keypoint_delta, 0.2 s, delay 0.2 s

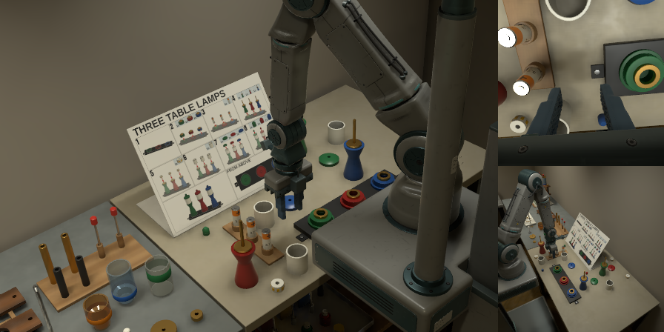R 24 1014 1254, 0 100 0, 79 0 61, 42. Base. Camera 1899, -4 57 82, 100 7 0

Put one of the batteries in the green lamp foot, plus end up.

R444498459499499500499500500 B500500500
